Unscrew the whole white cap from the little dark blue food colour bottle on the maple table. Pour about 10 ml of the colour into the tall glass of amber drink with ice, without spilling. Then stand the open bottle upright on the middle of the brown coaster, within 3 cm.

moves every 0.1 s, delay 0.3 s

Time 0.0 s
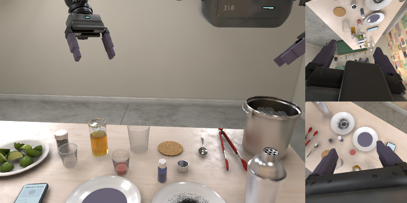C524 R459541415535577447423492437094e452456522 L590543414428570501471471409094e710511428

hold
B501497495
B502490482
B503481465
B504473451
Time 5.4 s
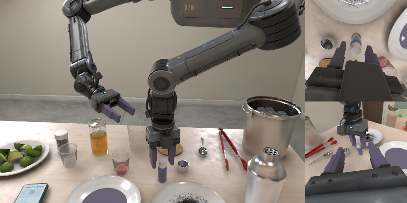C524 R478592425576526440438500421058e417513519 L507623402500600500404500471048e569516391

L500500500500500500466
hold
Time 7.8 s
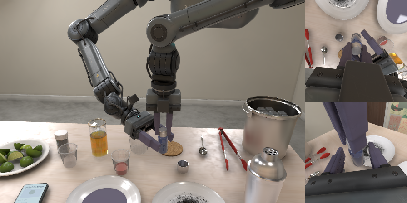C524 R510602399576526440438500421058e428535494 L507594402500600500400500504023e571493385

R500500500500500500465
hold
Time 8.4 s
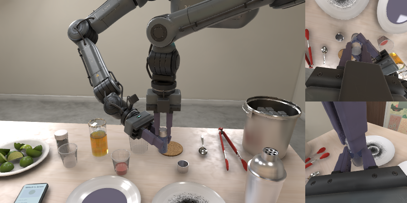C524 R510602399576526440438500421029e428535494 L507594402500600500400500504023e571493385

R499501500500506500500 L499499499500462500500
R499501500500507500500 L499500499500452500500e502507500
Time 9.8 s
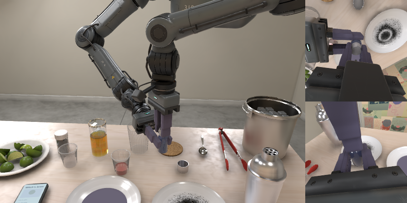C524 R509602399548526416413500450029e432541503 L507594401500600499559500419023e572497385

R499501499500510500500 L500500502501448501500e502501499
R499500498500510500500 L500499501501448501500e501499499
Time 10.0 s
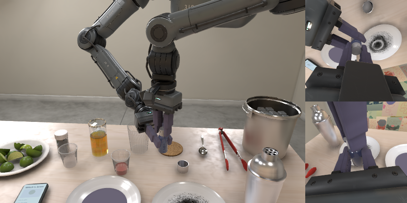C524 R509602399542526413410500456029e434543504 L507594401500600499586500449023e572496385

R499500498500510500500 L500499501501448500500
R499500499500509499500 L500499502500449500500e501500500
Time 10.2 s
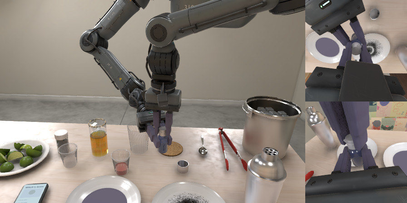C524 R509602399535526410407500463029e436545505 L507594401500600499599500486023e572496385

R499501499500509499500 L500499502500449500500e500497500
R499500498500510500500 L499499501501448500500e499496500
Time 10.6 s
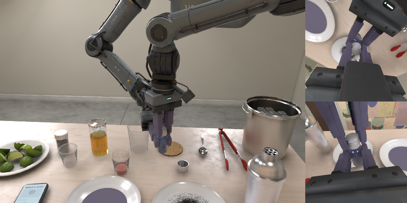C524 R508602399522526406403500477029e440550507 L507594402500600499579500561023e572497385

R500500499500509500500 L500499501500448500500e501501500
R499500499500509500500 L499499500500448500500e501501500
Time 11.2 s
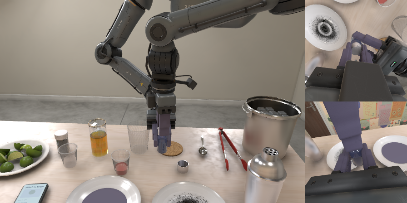C524 R507602398501526403400500499029e450557508 L507594402500600500471501596023e572497385

R500500500 L500497500500471500500
L500495500
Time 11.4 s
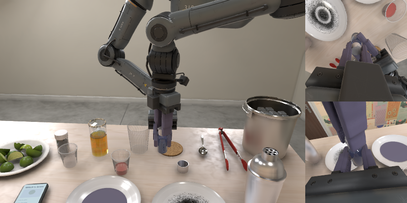C524 R507602398497526403400501504029e453559508 L507593402500600500436500577023e573499385

L500497500500498500500
hold
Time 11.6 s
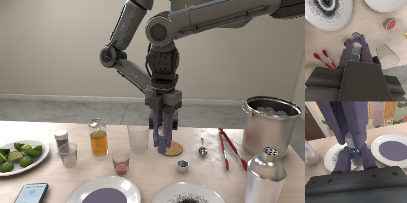C524 R507602398494526404400500506029e455560508 L507593402500600500415500552023e573499385

hold
L500500500
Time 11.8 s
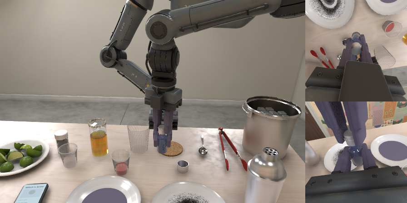C524 R507602398494526404400500506029e455561508 L507592402500600500413500550023e573498384

hold
hold
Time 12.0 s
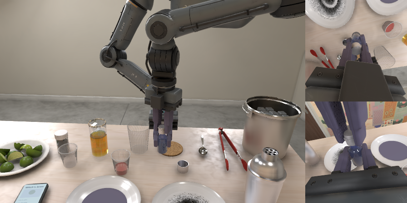C524 R507602398494526404400500506029e455560508 L507592402500600500413500549023e573498384

hold
R501499499
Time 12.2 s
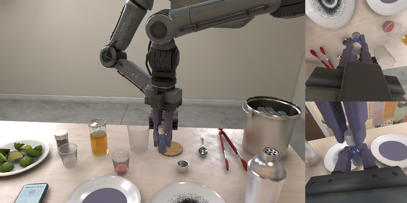C524 R507602398494526404400500506029e455560508 L507592402500600500413500549023e573498384

hold
hold
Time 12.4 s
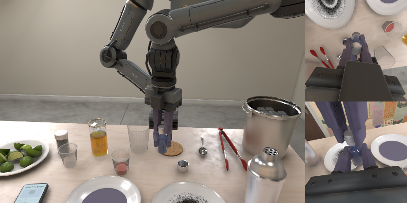C524 R507602398494526404400500506029e455560508 L507592402500600500413500549023e573498384

hold
L500494500
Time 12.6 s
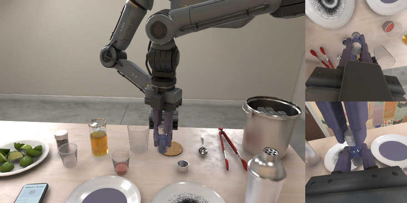C524 R507602398494526404400500506029e455561508 L507592402500600500413500549023e573498384

L500488500
L500483500e500484498
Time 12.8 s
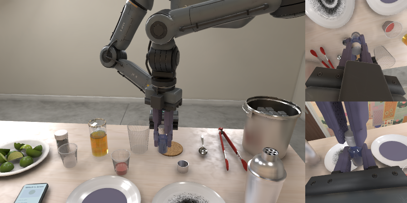C524 R507602398494526404400500506029e455561507 L507592402500600500413500549023e573498384

R499500501 L501481499e499475498
R494499504501500497500 L505483495
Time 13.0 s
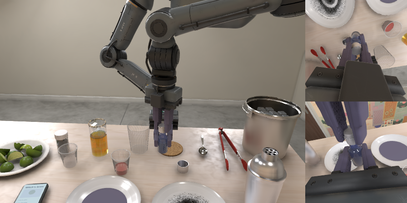C524 R507602398494526404400500506029e455561507 L507590402500600500413500549023e573498384

R489498509501500494500 L509488493500501500500
R481497515501499490500 L506499497500503500500
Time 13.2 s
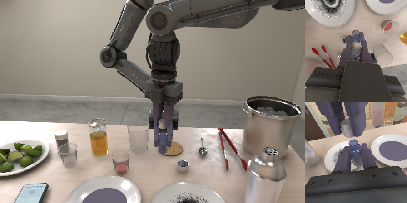C524 R507602398494526404400500506029e455561507 L507586402500600500413500549023e574495384

R476496519501498486500 L501511503500506500500
R470496522502498484500 L498523508500509500500
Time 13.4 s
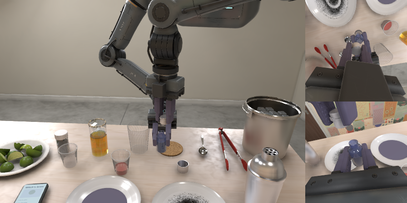C524 R505601399495527404400504506029e454560508 L509583400500600500413500549023e574490383

R469495523502499482500 L498530510500512500500
R469494524502499482500 L498535512500514500500
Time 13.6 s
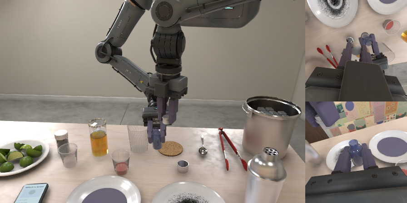C524 R501601403498528404401513505029e449557512 L510584400500600500414500552023e576489382

R469494524501498482500e471462519 L498537513500515500500
R469494524501498482500e474461517 L498539513500516501500
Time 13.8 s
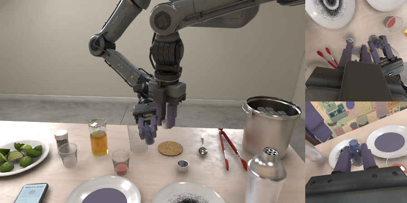C524 R494600408503529404403525505029e441550517 L510589402500600500419500559023e575492383

R469494524502498482500 L498539512500516501500
R469495524502498482500 L499541511500515500500
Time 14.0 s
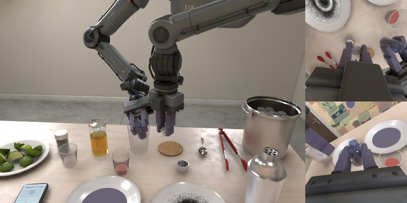C524 R487598413508530405408539504029e435543522 L509597405501600500426500567023e573496384

R469494524502499482500 L498543510500513500500
R471494522502499483500 L499542507499511500500
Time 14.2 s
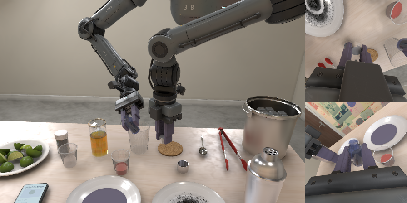C524 R480597419514530406414551503029e429534526 L509606408500600500435500576023e570501386

R474495520501499485500 L500539504499509500500
R478496516501499488500 L500534501500506500500
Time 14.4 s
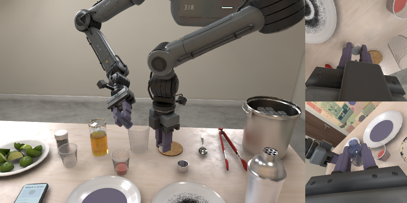C524 R473596424519529406422562503029e425526530 L508616410501600501444500583023e568506389

R484497512501499491500 L500527500500504501500
R491498506500499495500 L500519500500503501500e502515506
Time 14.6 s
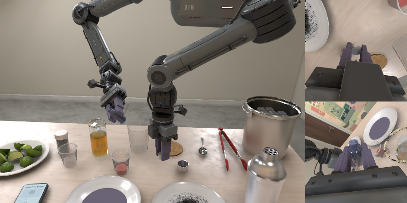C524 R467594429523528407430572504029e422519533 L508625411501600500451501587023e566512392

L501513501500502500500e502514505
R500500500 L501508500e502510504
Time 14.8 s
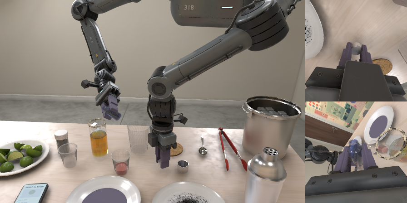C524 R462594432527527407437577504029e421514534 L508632412501600500455500589023e564517395

L500504499e503507502
hold
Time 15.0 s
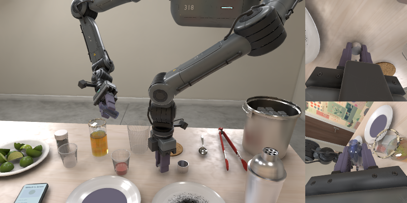C524 R461593433528526408439579504029e420513535 L508636412500600500457500590023e564520397

L500501500
hold
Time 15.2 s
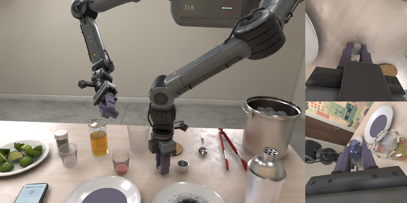C524 R461593433528526408439579504029e420513535 L508638412500600500457500590023e565523398

hold
hold
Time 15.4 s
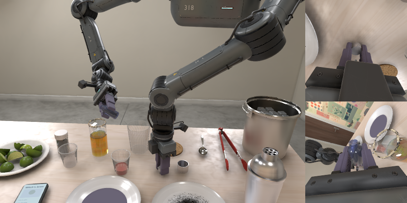C524 R461593433528526408439579504029e420513535 L508638412500600500457500590023e565523398

hold
hold
